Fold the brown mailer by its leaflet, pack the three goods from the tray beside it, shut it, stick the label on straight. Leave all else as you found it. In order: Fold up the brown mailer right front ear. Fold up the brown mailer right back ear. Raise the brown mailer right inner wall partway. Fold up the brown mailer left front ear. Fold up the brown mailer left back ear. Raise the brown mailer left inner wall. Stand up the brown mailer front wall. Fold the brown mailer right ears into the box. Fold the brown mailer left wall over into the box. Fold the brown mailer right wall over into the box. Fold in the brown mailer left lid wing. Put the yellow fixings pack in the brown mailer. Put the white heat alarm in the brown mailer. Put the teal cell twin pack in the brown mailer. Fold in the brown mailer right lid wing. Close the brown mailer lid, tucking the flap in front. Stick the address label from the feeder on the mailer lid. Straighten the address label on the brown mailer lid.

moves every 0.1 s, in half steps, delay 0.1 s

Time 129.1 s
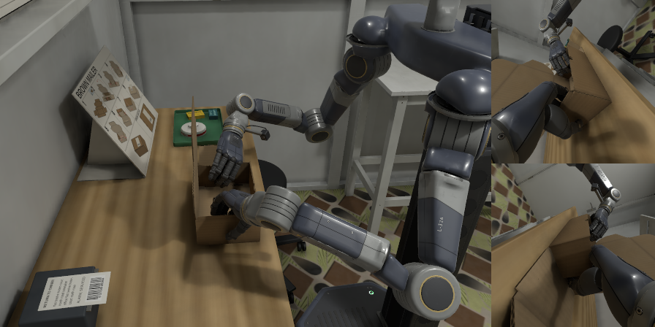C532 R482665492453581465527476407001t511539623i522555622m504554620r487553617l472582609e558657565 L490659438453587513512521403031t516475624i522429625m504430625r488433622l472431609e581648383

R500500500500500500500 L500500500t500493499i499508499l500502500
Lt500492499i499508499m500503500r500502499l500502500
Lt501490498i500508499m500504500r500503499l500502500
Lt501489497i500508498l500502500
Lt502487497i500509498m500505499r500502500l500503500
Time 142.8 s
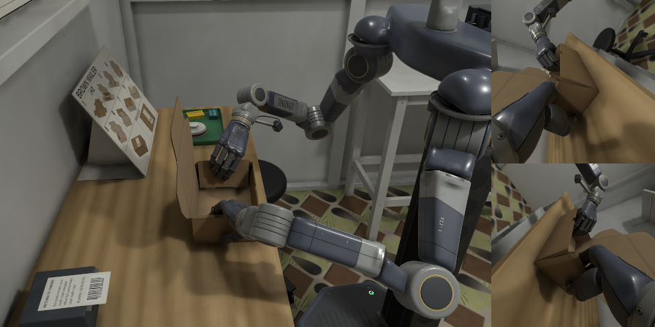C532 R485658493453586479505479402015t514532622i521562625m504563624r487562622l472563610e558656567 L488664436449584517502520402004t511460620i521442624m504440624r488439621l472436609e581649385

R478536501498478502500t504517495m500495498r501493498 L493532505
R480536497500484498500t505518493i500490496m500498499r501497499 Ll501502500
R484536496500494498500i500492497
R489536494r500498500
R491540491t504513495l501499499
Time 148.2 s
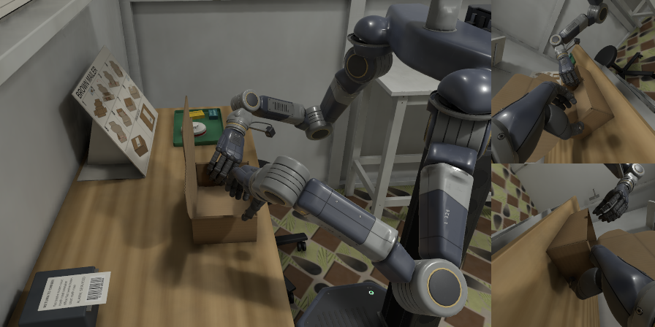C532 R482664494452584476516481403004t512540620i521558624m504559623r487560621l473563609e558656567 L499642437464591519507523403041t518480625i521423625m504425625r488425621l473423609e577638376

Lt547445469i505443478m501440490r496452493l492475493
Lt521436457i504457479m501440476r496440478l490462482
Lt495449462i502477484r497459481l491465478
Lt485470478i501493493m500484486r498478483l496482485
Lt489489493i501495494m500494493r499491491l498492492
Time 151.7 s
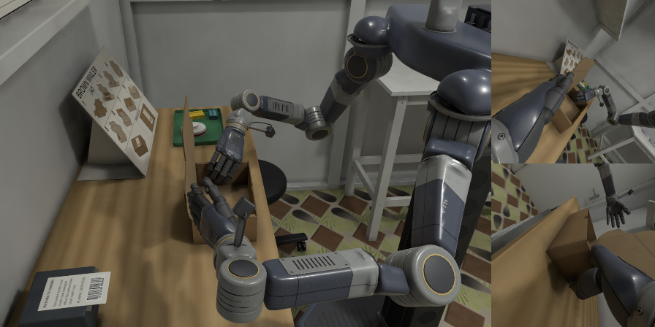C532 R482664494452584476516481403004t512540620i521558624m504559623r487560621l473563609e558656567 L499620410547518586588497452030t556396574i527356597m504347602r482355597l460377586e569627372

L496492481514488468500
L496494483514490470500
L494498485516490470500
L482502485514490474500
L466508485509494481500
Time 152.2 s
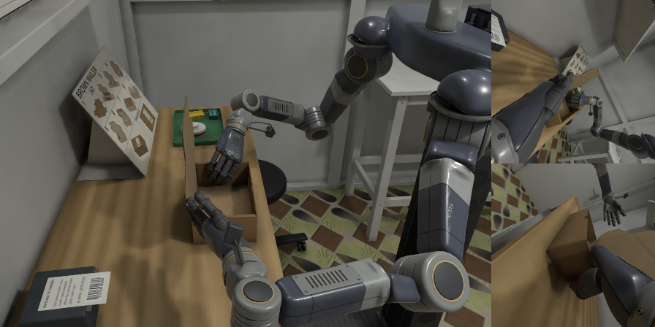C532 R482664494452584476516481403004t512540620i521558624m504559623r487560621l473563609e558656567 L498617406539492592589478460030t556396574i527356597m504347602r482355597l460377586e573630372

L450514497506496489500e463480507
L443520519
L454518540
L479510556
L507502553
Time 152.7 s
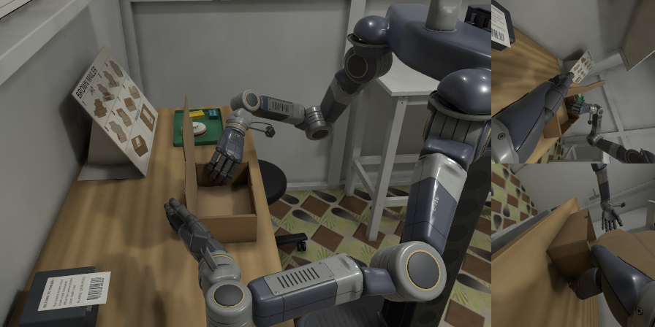C532 R482664494452584476516481403004t512540620i521558624m504559623r487560621l473563609e558656567 L486620411536486592588473462030t556396574i527356597m504347602r482355597l460377586e565627375

L531500536498498500500
L545502522498494498500e562532490
L550500517498492498500e570532491
L550500521496488499500r500501501e569536499
L544502530494486499500e570536505
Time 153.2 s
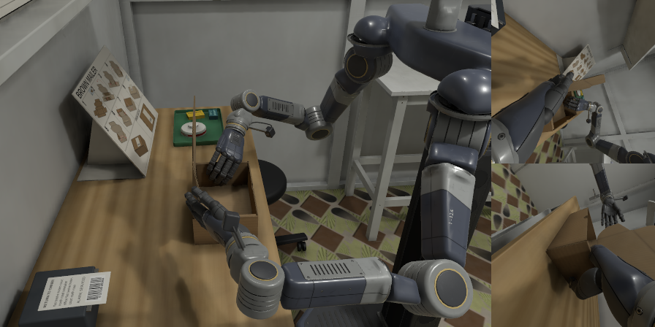C532 R482664494452584476516481403003t512540620i521558624m504560624r487561621l473564609e558656567 L497620420531488594590472467030t556396574i527356597m504347602r482353595l460377586e578636374

L539500539494484499500r500503504
R493530495504500501500 L532498547496484499500
L524496550496486499500r500504505
L517496553496488499500
L509498556496488499500e522514513
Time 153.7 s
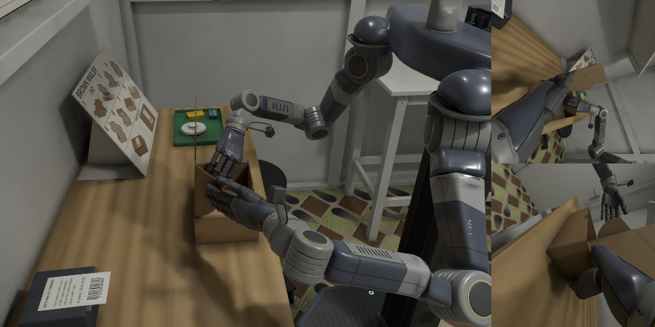C532 R482664494452584476516481403003t512540620i521558624m504560624r487561621l473564609e557656567 L506619431515493599594470484030t556396574i527356597m504346601r482354596l460377586e594646378

L499500556498490500500r500504504e509508507
L485500554498494500500r500502502e493504505
L473500551498494498500m500502503r500499499e478500501
L466502546498494498500e472494498
L458502541498494500500m500504505r500498498e464490495
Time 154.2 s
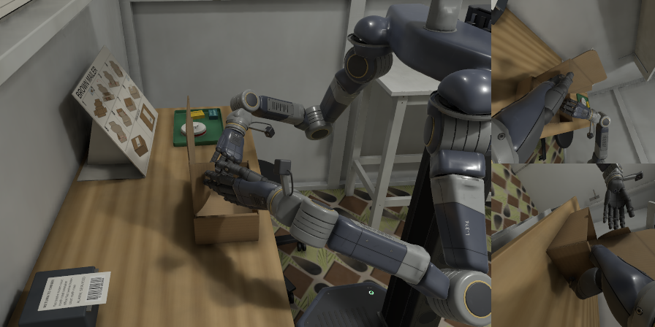C532 R482664494452584476516481403003t512540620i521558624m504560624r487561621l473564609e557656567 L503618446505496600595469494031t556396574i527356597m504344599r482356599l460377586e596648380

L449502534498492500500
L446504525498492500500m501503503
L458504515498494500500
R494530497 L477504505
hold
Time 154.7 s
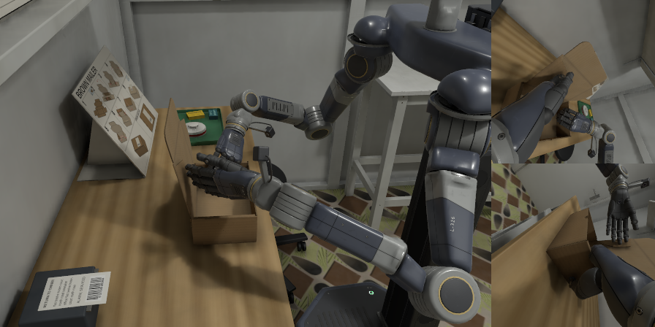C532 R482664494452584476516482403003t512540620i521558624m504560624r487561621l473563609e557656567 L492619453499498600595469500029t556396574i527356597m504349605r482355598l460377586e586645379

hold
Lm500498498
Rt503509497i500494498m500498499r500499500l500499500 L515502492500502500500
R492528497500498500500t500499500i500499500m500499500r500499500l500499500 L548500472502506500500m501497497
R490526497500496500500t500498500i500501500m500502500r500502500l500502500 L563500452504512501500m501497497
R490524497t500498500i500503500m500503500r500503500l500503500 L555502437504516501500m501497497e548510502
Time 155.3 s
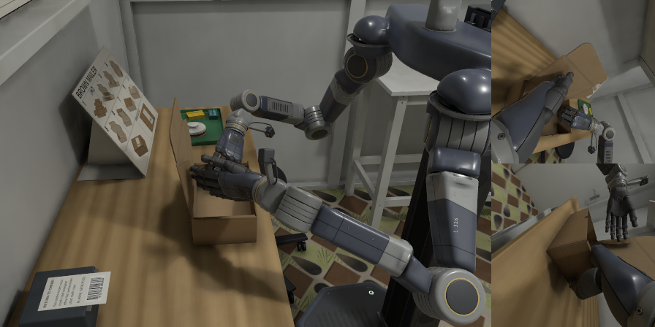C532 R482664494452584476516481403005t511539620i521559624m504560624r487561621l473563609e557656567 L497619450500497600595469499029t556396574i527356597m504349604r482355598l460377586e590647380

R488522498500498502500t500498500i500504500m500505500r500505500l500505500 L534504424504516501500m500498497e527496493
R488520498t501491502i500511501m500509501r500509500l500509500 L507504414504514501500m499500499e504486484
R486516498500498502500t503477503i500518500m500515501r500513500l500515500 L486502409504512501500m499501501e485478478
R488516498498498502500t504467503i500528500m500521501r500519501l499519500 L473502412e475472476
R490514501t502475502i500522500m500517501r501515501l500516499 L477502430495504505500e477472479
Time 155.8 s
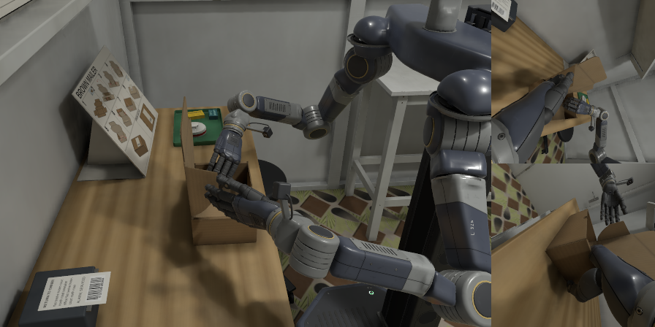C532 R481664493454585473518480404028t512527622i521570625m504570624r487571621l473574609e556655567 L505619428512493599594470486030t556396574i527356597m504346601r482355598l460377586e596645377

R492512503500500502500t502483501i500512501m500514501r500514500 L493500461484506514500
R492512503498498502500t504484500i500503500m500507500r500509499 L504500482477508521500
R492510503t506484500 L510500489475510523500
R493500505498500500500t507484499 L513500490473510523500
R497486504t508485499 L515498490473510525500
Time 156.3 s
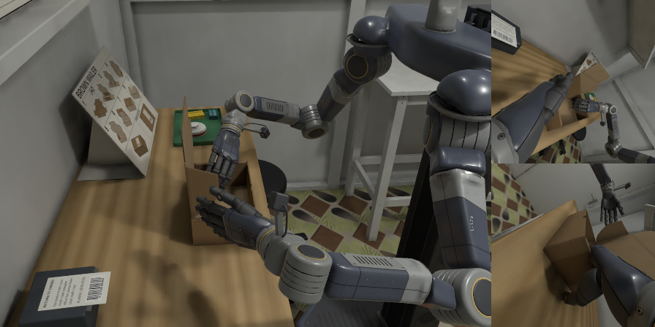C532 R479663492453584472520479404068t511507624i521591625m504591625r487591621l473590608e555655567 L503620416519510598597481483030t556396574i527356597m504347602r482355598l460377586e591639373

R512468504499498494500t508490499 L519498492473510525500
R530454504500496488500t503499500e479480519 L521498493475510523500
R538446505500500484500t498507501e479476521 L523498491475510523500
R538440505502506484500t496508501e477476519 L521498491475510525500
R537436511502512484500t497507500e480476517 L519500490475510525500
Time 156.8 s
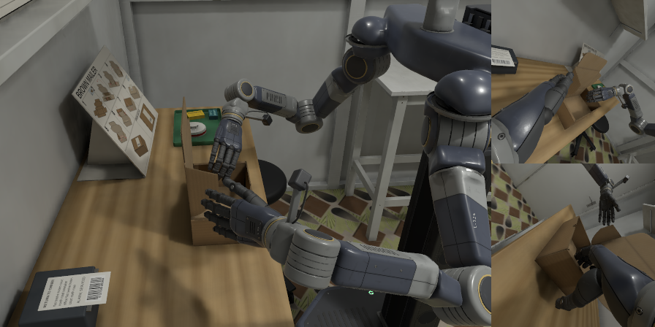C532 R484654493461587472519478404080t518496624i521591625m504591625r487592621l473590608e550651571 L508621413522539589597498477030t556396574i527356597m504347602r482355598l460377586e592635370

R536438521502516482500e485476520 L519502490475510523500
R537448541502522482500e501480526 L519500492473510525500
R541466568503524480500 L521500493473510525500
R546476583505524480500 L523500493475510523500e513490492
R545480587505526480500 L521500493475510523500e515490492
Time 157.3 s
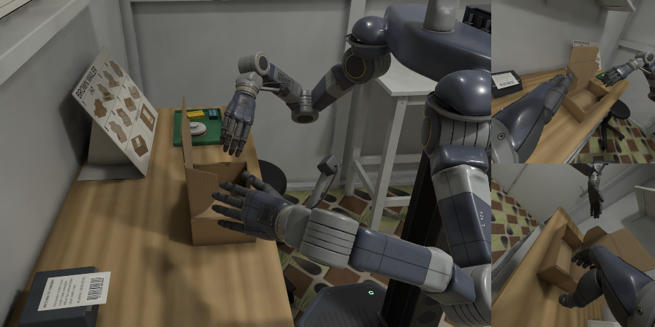C532 R495640503472594480498479402073t515503624i521591625m504591625r487592621l473590608e550646577 L513622410518566573593513466030t556396574i527356597m504347602r482355598l460377586e594633368

R534484567504520484500 L521500493475510525500e515494496
R514494530503508492500 L521502493475510525500
R503500506 L519502490475510523500
R500502500500500498500 L519502490475510523500
L523502491475510523500
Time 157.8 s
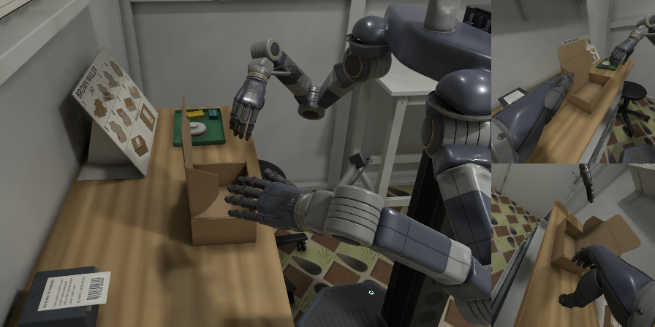C532 R502637516479597486482483403074t515503624i521591625m504591625r487592621l473590608e556645582 L518623407506584553585523453030t556396574i527356597m504347602r482355598l460377586e599631367

L525502493475510523500
L523502493473510525500
L521502493473510525500
L521504491475510523500e524506505
L523504493475510523500e527506506
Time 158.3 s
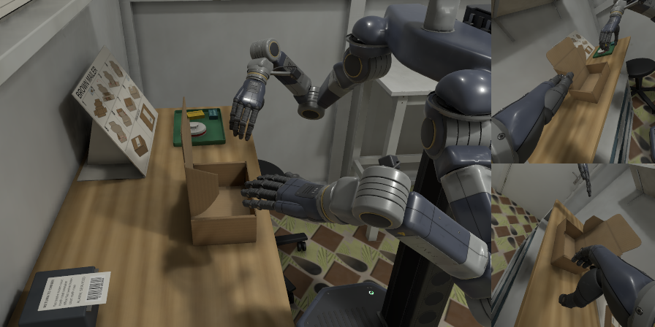C532 R501637516480597486482483403074t515503624i521591625m504591625r487592621l473590608e556645582 L523625403489595530574528438030t556396574i527356597m504347602r482355598l460377586e604633368

L523504493475510523500
L523504493475510523500
L519502494480506517500
L508500497491504509500
hold
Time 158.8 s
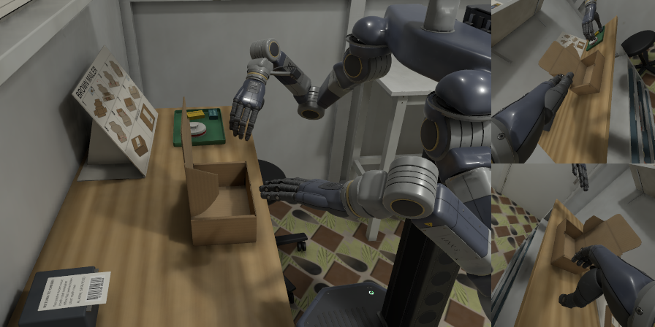C532 R501637516480597486482483403074t515503624i521591625m504591625r487592621l473590608e556645582 L528626400471595509562526426030t556396574i527356597m504347602r482355598l460377586e611636371

hold
hold
hold
L504498503
R504498503 L506498503
R504498503 L508496503
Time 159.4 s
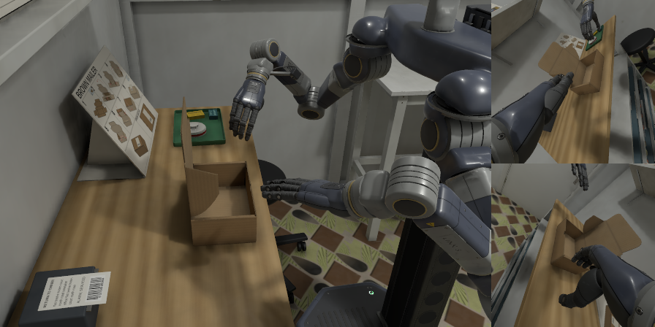C532 R501637516480597486482483403074t515503624i521591625m504591625r487592621l473590608e556645582 L528626400470595509561526425030t556396574i527356597m504347602r482355598l460377586e611636371

R504498503 L508496503
hold
hold
hold
Lt502501501i500501502l500499498
Lt517516509i498508509m500505505r500502502
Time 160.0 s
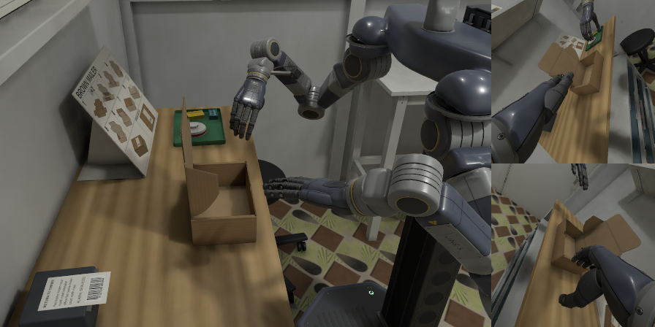C532 R502637517480597486482483403074t515503624i521591625m504591625r487592621l473590608e556645583 L529625400470595509561526425030t556396574i527356597m504347602r482355598l460377586e612636371

Lt522544528i496522520m500516514r502509509l501501502
Lt503573542i495531522m500528518r503518515l505507509
Lt461589541i497523515m500534515r504524517l509514515
Lt441575523i498515508m500529510r503527514l510516514
Lt457544506i499509504m500518504r502520509
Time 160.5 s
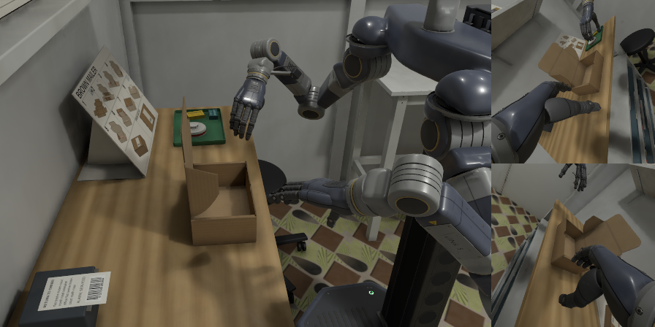C532 R502637517480597486482483403074t515503624i521591625m504591625r487592621l473590608e556645583 L529625400470595509561526425071t564467618i522386620m504375621r485373613l465384593e612636371

Lt476520497
Lt490508497i500503501l501502502
Ll501501501
hold
hold
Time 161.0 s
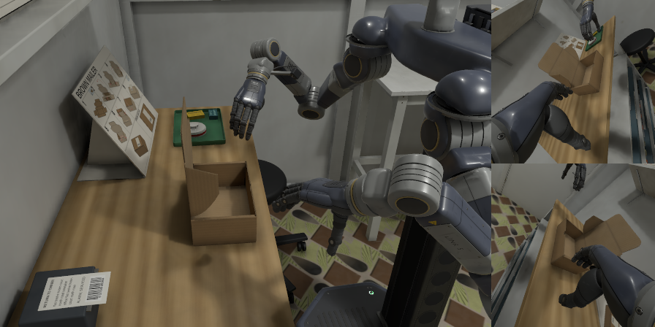C532 R502637517480597486482483403074t515503624i521591625m504591625r487592621l473590608e556645583 L529625400471595509561526425096t515512623i521394624m504393625r487393622l471395602e612636371

hold
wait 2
R481506538502512498500 Lt500493502i500505501m500503500r500503500l500502501
R460512573503526496500 Lt500482502i500516501m500512500r500511500l500508504
R454514585503530496500 Lt500482501i500516501m500513500r500512500l500508504
R454514585504528497500 Lt500487500i500513500m500513500r500511500
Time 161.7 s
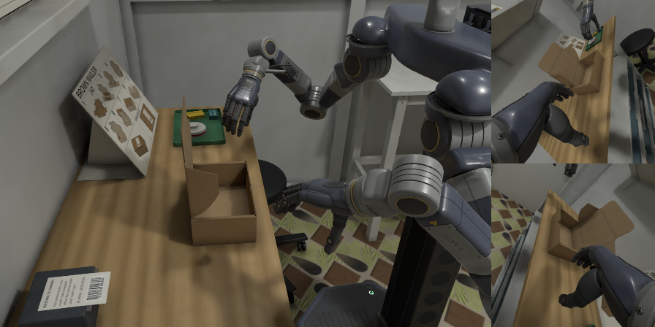C532 R496639527480598490470484406074t515503624i521591625m504591625r487592621l473590608e558645584 L529625400470595509561526425083t515501625i521406625m504401625r487400622l472401605e612636371

R453514584504528497500e512488516 Lt500489500i500513500m500513500r500512500l501506503
R453514583504530497500e510486517 Lt500486500i500513500m500512500r500512500l501512503
R455514583504530499500e504488513 Lt500486500i500512500m500512500r500512500l500518502
R453514583504530499500e500488512 Lt500489500i500512500m500512500r500512500l500514501
R453514583504530497500 Lt500491500i500512500m500512500r500512500l500511500
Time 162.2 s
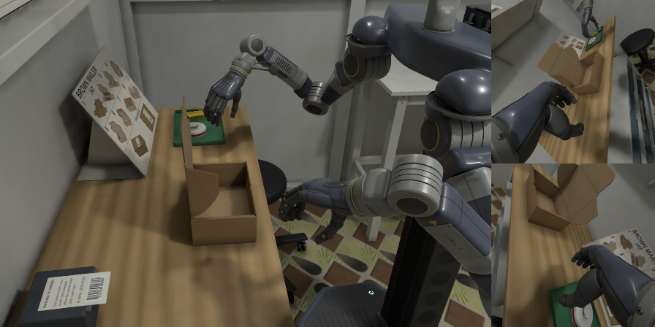C532 R482643551482598499444489418074t515503624i521591625m504591625r487592621l473590608e561642587 L529625400470595509561526425043t515481624i521425625m504420625r487419622l473420609e612637371

R453514583504530497500 Lt500492500i500507500m500511500r500512500l500512500
R453512583504530499500 Lt500493500i500505500m500510500r500511500l500511500
R455512583504530499500 Lt500497500i500503500m500504500r500506500l500505500
R453514581504528497500e484476512 Lt500501500i500501500m499500500r500504500l500502500
R453514583504528497500e480472514 Lt501494498i500504499m500501499
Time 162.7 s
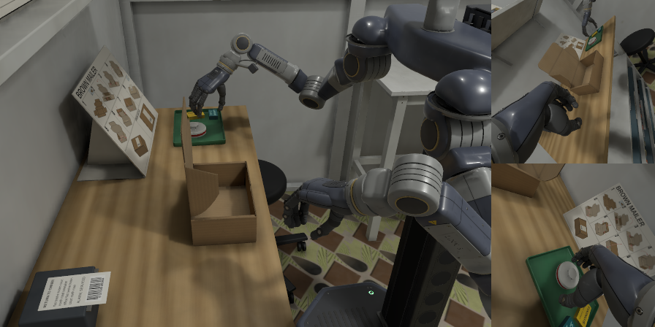C532 R468647574487599507423494437074t515503624i521591625m504591625r487592621l473590608e559638590 L529625400470595509561526425021t515471624i521436625m504435625r487435622l472433609e612636371

R453514583506530497500e477474509 Lt500498500i500501500m500502500
R453512581506530499500e473474507 Lt500495499i500503499m500501500
R453512581504530499500e469470504 Lt501490498i500505499m500502500
R456512577504528499500e467470502 Lt500502500i500499500m500501500
R474506547504516499500 Lt500504501i500497501
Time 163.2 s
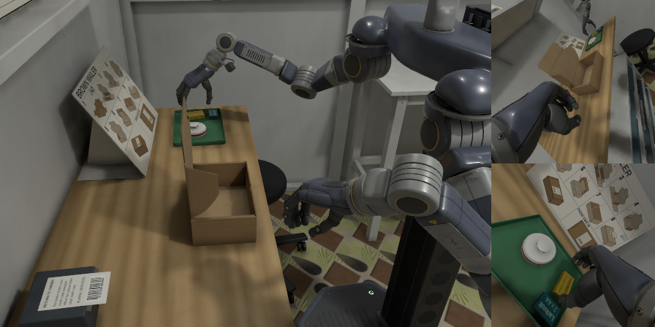C532 R454652598494599513408500461074t515503624i521591625m504591625r487592621l473590608e552630592 L529625401470595509561526425010t516463623i521441624m504436625r487436622l472434609e612636371

hold
hold
R502498498500500502500
hold
hold
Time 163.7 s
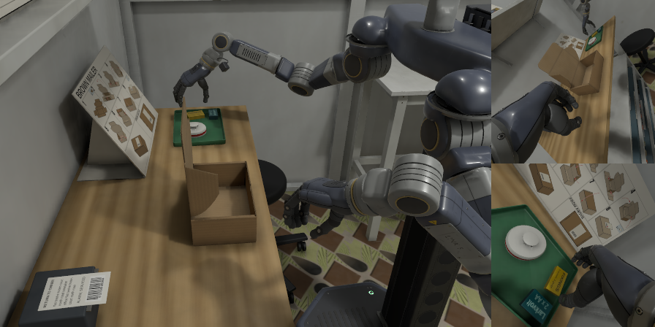C532 R452652602495599515406500465074t515503624i521591625m504591625r487592621l473590608e549627593 L529625401470595509561526425017t515469624i521437625m504436625r487436622l472434609e612636371

hold
R503498496 L500500498
R503498496
hold
hold
R500520498
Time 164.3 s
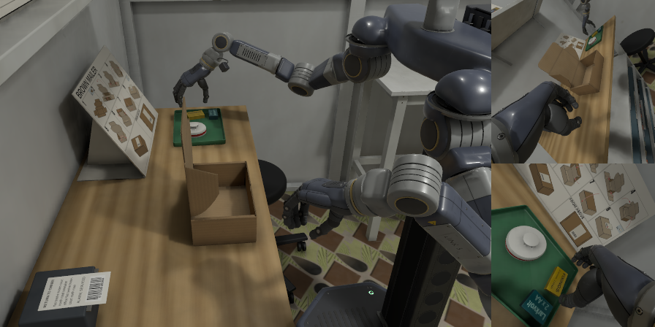C532 R452652601495599514406500465074t515503624i521591625m504591625r487592621l473590608e549628593 L529625400471595509561526425017t515469624i521437625m504436625r487436622l472434609e612636371

R500538500
R502540500
R502532500
R504530501
R502524500
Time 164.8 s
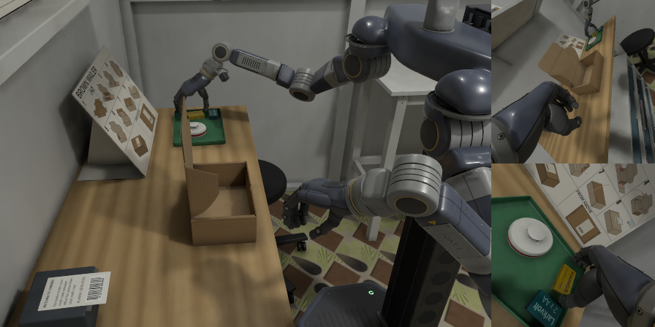C532 R452661601495599514406500465074t515503624i521591625m504591625r487592621l473590608e550631591 L529625400471595508561526425017t515469624i521437625m504436625r487436622l472434609e612636371

R502514498
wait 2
R502500500
Rt500506500i500495500m500496500r500495500l500495501
Rt500514500i500487500m500488500r500487500l500492501
Ri500487500m500488500r500487500
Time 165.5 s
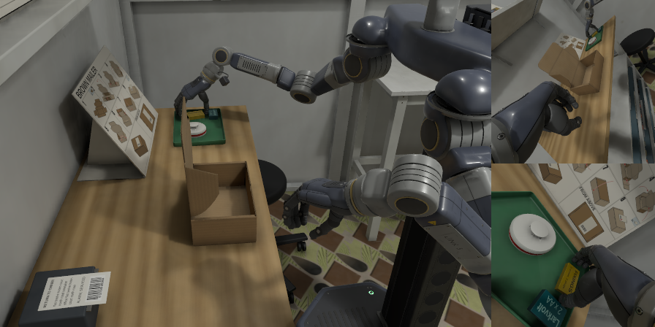C532 R452664601494599514406500465072t515504624i521591625m504590625r487591621l473589609e551633590 L529625400470595509561526425017t515469624i521437625m504436625r487436622l472434609e612636371

Rt500504500i500497500m500499500r500495500l500498500
Rt500513499i500495500m501499499r500499500l500499500
Rt501525496i500489499m501496499
R502496500t502531494i500484499m500491499
R502474500
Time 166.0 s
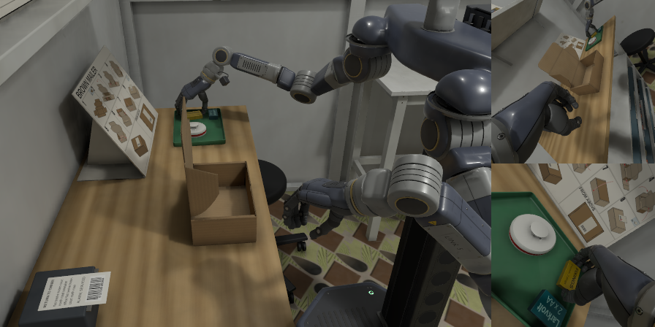C532 R452664601494599514406499465055t515514624i521584625m504584625r487580621l473582609e551633590 L529625400470595509561526425017t515469624i521437625m504436625r487436622l472434609e612636371

R502448498t503530493i500480498m500487498r500497500l500497500
R508440487500496500500i500479497e496476514
R514450472500488500500r500497500e500482512
R523466449500478500500t502529493e505498505
R530480425500468500500t502528494i499482498m500489498e508512497
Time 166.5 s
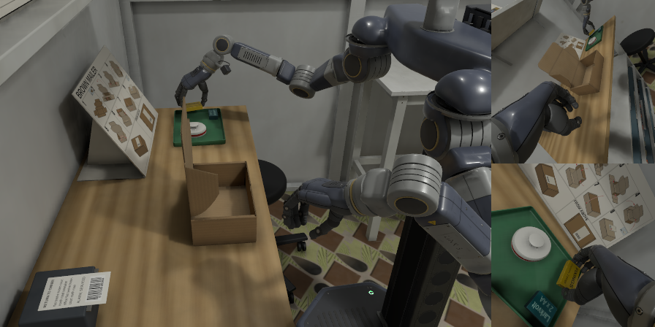C532 R453653598494599514408500461053t516515624i521583625m504584625r487577621l473579609e550629592 L529625400471595508561526425017t515469624i521437625m504436625r487436622l472434609e612636371

R533488416500464500500t502526494i499483498e509516493
R535490416500464500500t502525495m500490498e507514493
R535488416500464500500t502524495i500484498e503512494
R535490416498464498500t501523495e499510494
R535488416498464498500i500485499m500491499e495508491
